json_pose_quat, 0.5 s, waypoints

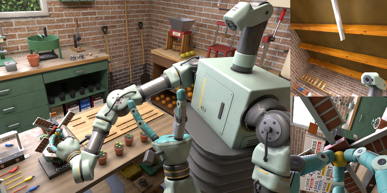R 648 -255 227, 41 -91 4, 25 7 -97, 16, tips 0 -15 146, 15 9 146, -13 8 146. L 340 118 573, 5 -56 83, -6 82 56, 142, tips 0 82 147, 71 -41 147, -71 -41 147. Base. Camera 521 515 813, -28 -83 -48, -96 29 5
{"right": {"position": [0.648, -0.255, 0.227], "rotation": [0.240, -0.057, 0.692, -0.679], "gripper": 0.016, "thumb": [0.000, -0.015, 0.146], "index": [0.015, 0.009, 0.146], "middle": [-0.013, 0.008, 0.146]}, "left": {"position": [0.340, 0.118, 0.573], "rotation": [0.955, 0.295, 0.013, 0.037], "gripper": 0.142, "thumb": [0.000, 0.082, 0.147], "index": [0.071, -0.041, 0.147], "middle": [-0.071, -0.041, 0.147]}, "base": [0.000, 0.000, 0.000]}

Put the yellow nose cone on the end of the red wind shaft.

{"right": {"position": [0.650, -0.259, 0.227], "gripper": 0.001, "thumb": [0.001, 0.002, 0.137], "index": [-0.010, -0.005, 0.129], "middle": [0.008, -0.004, 0.133]}}
